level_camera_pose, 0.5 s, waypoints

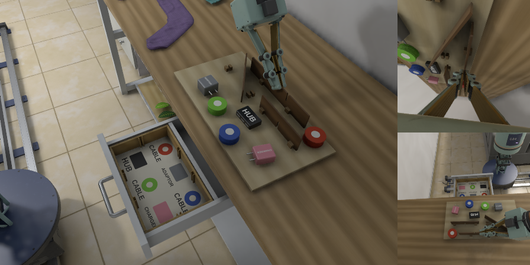R 223 577 650, 30 72 -63, 90 0 43, 3. Base. Camera 755, 0 78 63, 100 0 0
R556644412530572437590500543003 B500500500

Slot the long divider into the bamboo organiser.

R553626411531572437590500544000
